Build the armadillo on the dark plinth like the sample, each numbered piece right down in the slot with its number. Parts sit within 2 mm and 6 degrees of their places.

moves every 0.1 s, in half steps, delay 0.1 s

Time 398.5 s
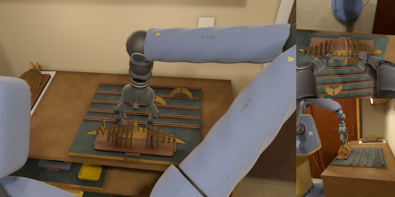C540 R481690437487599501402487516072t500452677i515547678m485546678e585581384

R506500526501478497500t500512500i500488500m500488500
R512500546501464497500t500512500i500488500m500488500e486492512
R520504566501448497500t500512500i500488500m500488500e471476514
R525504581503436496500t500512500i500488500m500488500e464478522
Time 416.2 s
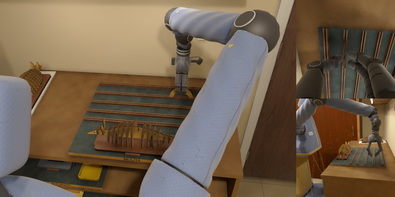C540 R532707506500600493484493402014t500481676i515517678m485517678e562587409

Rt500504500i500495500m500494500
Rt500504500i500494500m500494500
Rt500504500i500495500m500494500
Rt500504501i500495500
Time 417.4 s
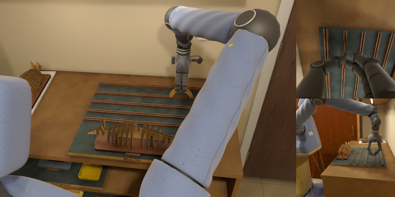C540 R532705506500600493484493402000t500488675i515508677m485508678e562587409

R493466490500504500500
R486464480500510500500
R474462462500524500500
R459456440500538500500
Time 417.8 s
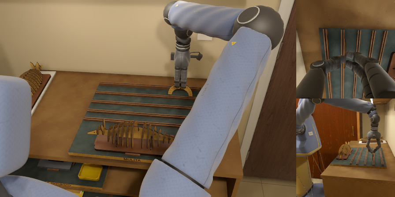C540 R530698503499600493478493403000t500488675i515508678m485508678e563584407

R444452419499550498500e538486461
R431450403497562499500e541488457
R425448395498566501500e545492455
R424450393496568502500e543496456
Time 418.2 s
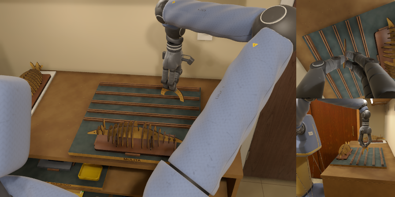C540 R518688486498600495442495419000t500488675i515508678m485508678e571580397

R425452395496568502500e537496462
R427456395496566502500e530498467
R429462399496564502500e526500471
R432470404496562502500e521500476
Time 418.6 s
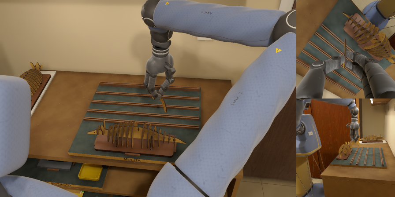C540 R502679463495600497410494457000t500488675i515508678m485508678e580578388

R432480409496560502500e506478472
R432492409496558502500e493450463
R439508414496552502500e493460472
R453522434497538504500e503496492
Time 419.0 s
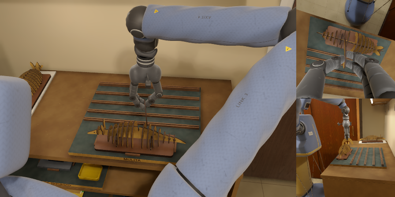C540 R488676444494600499400494499000t500489675i515508678m485508678e580571381

R471536461497526504500e508520507
R487544482
R494542492498504501500
R495532494
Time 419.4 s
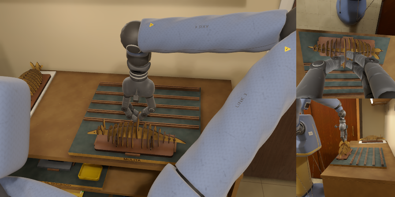C540 R483684437493600499401493515000t500488675i515508678m485508678e580572381

R494516496
R496506497
hold
hold
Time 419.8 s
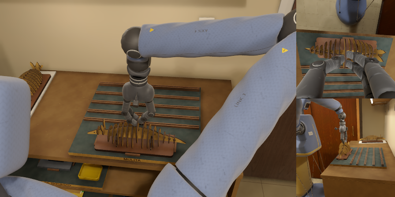C540 R483688436493600499401493516000t500488675i515508678m485508678e581574384

hold
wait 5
R496498497501500502500
hold
R496500497503500501500
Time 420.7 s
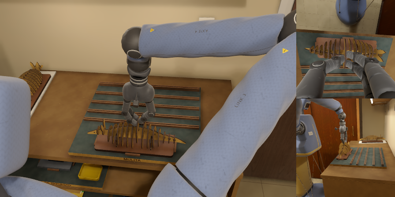C540 R483688436492600499401493516000t500488675i515508678m485508678e581575383

R496504497
R496508497
R497508499
R497508499
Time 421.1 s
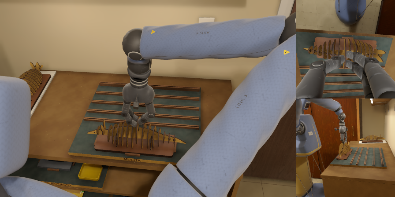C540 R483689436492600500402492515000t500488675i515508678m485508678e582576384

R499508498
R499508498
R497506499
R497506499
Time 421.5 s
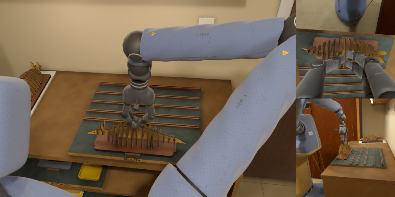C540 R483691436492600500402492515000t500489675i515508678m485508678e582577384

hold
hold
Rt500526486i500479490m500478489
R498500496t500513494i500490495m500489495
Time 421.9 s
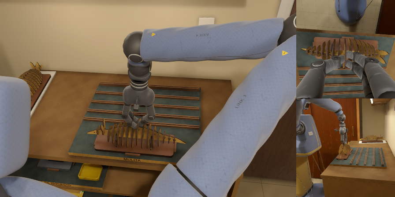C540 R483692437492600500402492515000t500489675i515508678m485508678e582577385

R496496497t500499500i500500501m500500501
R496490497t500498500i500501500m500501500
R496484497t500498500i500502500m500503500e503492492
R499474498t500498499i500503499m500504499e503488487
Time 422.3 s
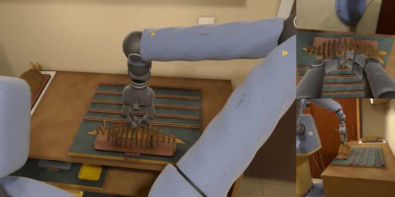C540 R483691436492600500402492515002t500485676i515510678m485510679e582577385

R499468498t500498499e502488486
R496472497i500504500m500504500
R496480497t500500501i500504500
R497488499t500500501
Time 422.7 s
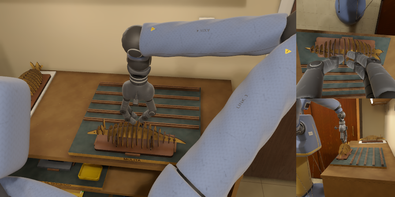C540 R483685436492600500402492515008t500484675i515514678m485514678e581574382

Rt500499501m500501500
hold
hold
R490498498t500491500i500509500m500509500
R480498501499500498500t500483500i500517500m500517500
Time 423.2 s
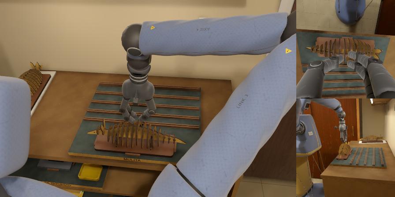C540 R482685436492600500402492516011t500483676i515516678m485516678e581573382

R464496504t500476500i500524500m500524500
R452496506500500496500t500475500i500525500m500526500
R452496506500500496500m500518500e456484533
R457496504
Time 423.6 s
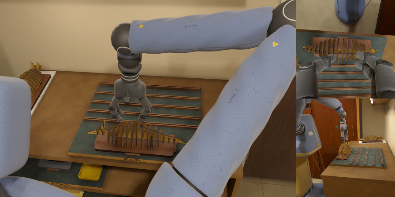C540 R475685438494600500401494516065t500455677i515542678m485543678e575572387

R473496500501500497500
hold
R497496499
hold
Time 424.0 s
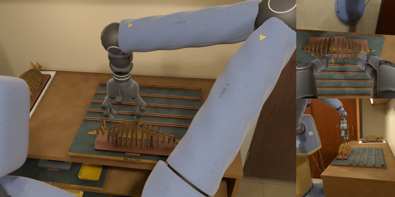C540 R471684438496600500401496516075t500450676i515548678m485548678e569569391

hold
hold
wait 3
R498500496
R498504496498502501500
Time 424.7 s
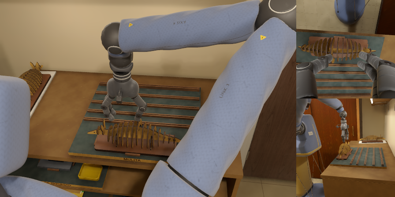C540 R471684438496600500401496516075t500450676i515548678m485548678e569569391

R498506496
R499508498
R497508499
R496508497501500502500
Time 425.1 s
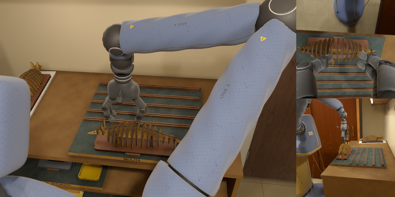C540 R471686438495600499401495517075t500450676i515548678m485548678e569570392

R496508497
R499512498
R497514499
R497514499
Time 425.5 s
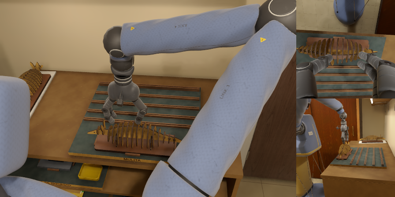C540 R471688438495600499401495517075t500450676i515548678m485548678e570571392

R496514497t500500501
R498514496
R498514496
R496512497500500504500
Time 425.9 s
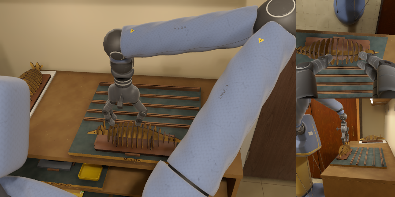C540 R471690438495600499401495516076t500450677i515548678m485548678e570573394

R495510498501500506500
R497512499e517514494
R497516499501500506500
R495518498
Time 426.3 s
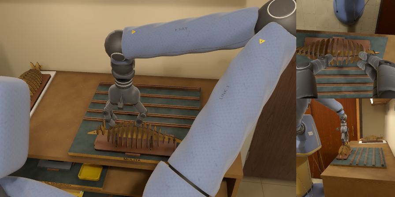C540 R471691438495600499402495517075t500451676i515548678m485548678e570573393

R497498499501500502500
hold
Rt500499501
hold
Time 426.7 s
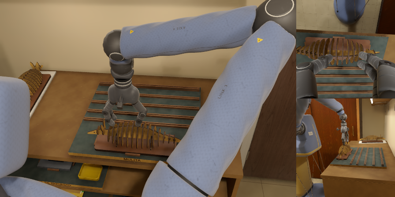C540 R471691438495600499401496517075t500450677i515548678m485548678e569573394

hold
hold
R497492499501500506500
R496484497
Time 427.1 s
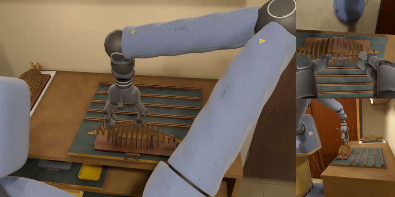C540 R471690438494600500402494517075t500450677i515548678m485548678e570573393

R498486496t500499500
Rt500500499
R497496499
hold
R498496496t500496500i500505501m500505500
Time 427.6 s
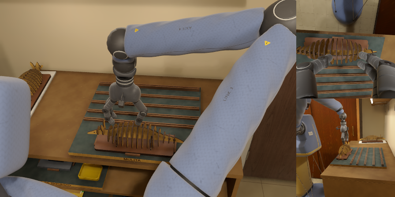C540 R471689438492600500402492517076t500450677i515548678m485548678e572573391

R502486486499500498500t500488500i500513500m500513500
R503474470500500496500t500480500i500521500m500520500
R507460447498500492500t500477500i500525500m500525500
R512452429499498489500t500473500i500524500m500521500e503460461
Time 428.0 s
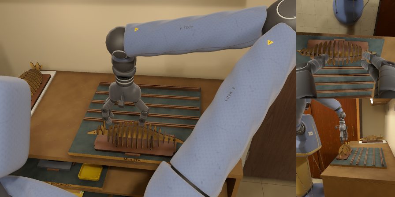C540 R472685434494600500402494517107t500434677i515564678m485564679e573572389

R512450427499498489500t500481501i500518501m500517501e503458456
R510452435497500490500i500511500m500512500e503464461
R507464461t500494499i500507499m500509499e503478474
R503478483i500504499
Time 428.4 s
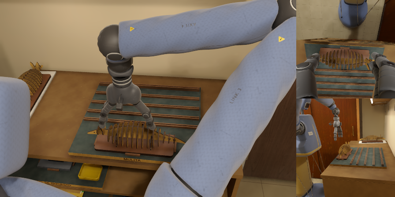C540 R475675420500600500401501516152t500411678i515587679m485587679e573563380

R498490496
hold
hold
hold
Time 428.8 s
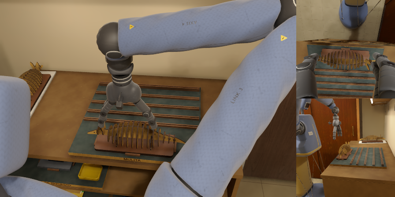C540 R475673419501600498401501516152t500408676i515591678m485590678e573561379

hold
hold
hold
hold
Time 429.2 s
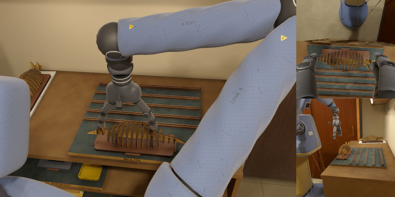C540 R475673419501600498401501516152t500408676i515591678m485590678e573561379

hold
hold
hold
hold
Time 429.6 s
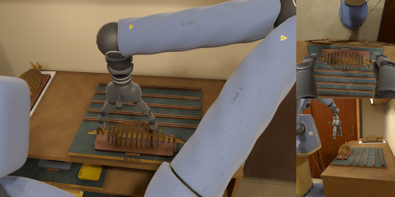C540 R475673419501600498401501516152t500408676i515591678m485590678e573561379

done
